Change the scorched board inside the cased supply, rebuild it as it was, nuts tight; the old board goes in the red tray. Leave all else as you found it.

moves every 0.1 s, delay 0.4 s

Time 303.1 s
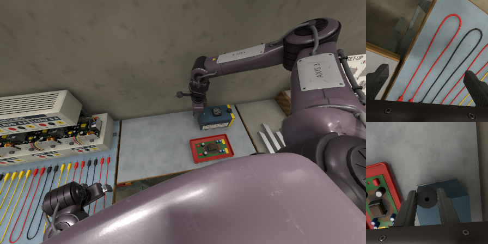C558 R520652357499600500492500600029e576543327 L411657255482598504417487445110e450609167

R501509499501495500500
R500503498500498500500
hold
hold
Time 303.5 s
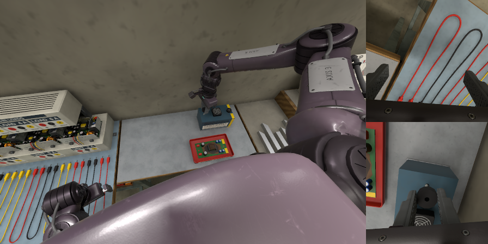C558 R531653363500600500456501590029e582545325 L411657255482598504417487445110e449609167

hold
hold
hold
R498499498
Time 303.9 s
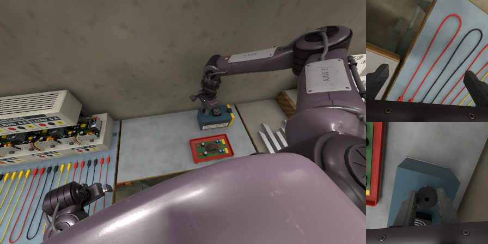C558 R532656363500600500452500588029e581546325 L411657255482598504417487445110e450609167

R498499497
hold
hold
hold
R500500499500500501500
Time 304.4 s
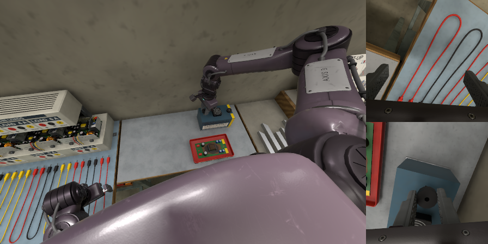C558 R531656363500600500452500588029e581546325 L411657255482598504417487445110e449609167

R500501499499500503500
R500501498499501504500
R500502498
R500503498
R499504499
